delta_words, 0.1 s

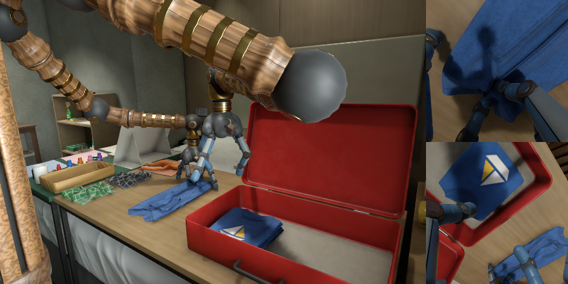R 23 278 819, 0 100 0, -82 0 57, 90, tips 0 -55 179, 146 0 158, 0 55 178, -146 0 157. L -100 479 1224, 0 100 0, -59 0 -81, 4, tips 0 8 179, 115 0 177, 0 -15 179, -116 0 177. Base. Camera 502, -1 23 97, 100 4 0

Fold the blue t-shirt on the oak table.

R open 1t500500500i501500499m500500500r500500500 L left 1 up 2 near 1 tipaway 0 close 4t500479486i501500500m500529481r500500499 B500500500
